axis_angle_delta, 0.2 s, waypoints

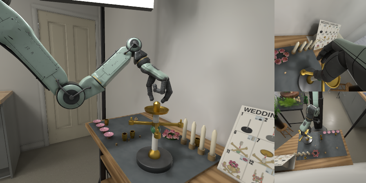R 655 -152 1131, -1 0 -100, 55 -83 0, 36, tips 19 29 149, 31 84 150, 8 84 150, -13 49 80. Base. Camera 211 -643 1277, 55 82 -18, 83 -55 3

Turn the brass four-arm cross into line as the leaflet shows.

position: 0.7 2.3 -3.9; rotation: 0.01 -0.02 1.00 15.8; gripper: 3.7; thumb: 0.0 0.0 0.0; index: 0.0 0.0 0.0; middle: 0.1 0.1 0.0; ring: 0.0 0.0 0.0
base: 0.0 0.0 0.1
